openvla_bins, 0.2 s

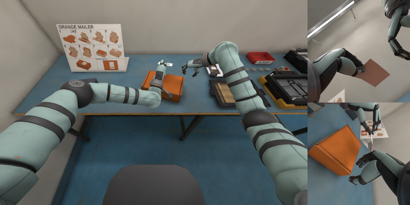R 201 -163 606, 6 36 93, -89 -40 21, 39, tips 13 14 104, 17 65 105, 4 66 105. L 57 -197 561, 25 -63 74, -6 75 66, 0, tips 13 -34 104, 17 -43 105, 3 -44 105. Base. Head 0 46. Camera 553, 0 -56 -83

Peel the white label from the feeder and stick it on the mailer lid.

129 128 128 128 128 128 124 128 128 128 128 128 128 128 128 128 147 127 134 128 129 131 2 128 128 128 128 128 128 128 128 128 128 128 128 128 128
